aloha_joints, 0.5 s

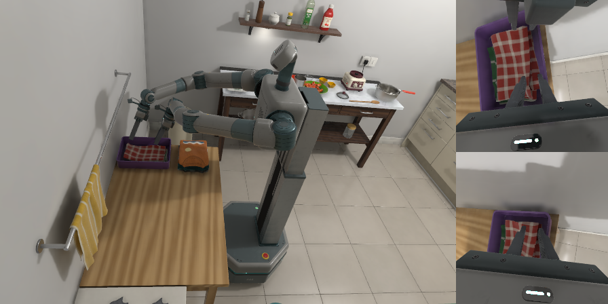R joints 66 35 -75 70 82 -53 -148, 800 -201 89, 34 41 -85, 3 -91 -42, 34. L joints 78 -21 -109 55 63 -78 84, 657 -203 67, 40 18 -90, 3 -98 -18, 32. Torso joints 786. Base. Camera 486 1224 1238, -14 -75 -65, -99 7 13
[1.366, -0.367, -1.911, 0.953, 1.107, -1.366, 1.469, 0.25, 1.152, 0.614, -1.313, 1.222, 1.435, -0.926, -2.584, 0.26, 0.786, 0.000, 0.000, 0.000]

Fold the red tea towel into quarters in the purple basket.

[1.444, -0.303, -1.836, 1.138, 1.125, -1.411, 1.557, 0.25, 1.199, 0.687, -1.297, 1.361, 1.427, -0.996, -2.499, 0.26, 0.786, 0.000, 0.000, 0.000]
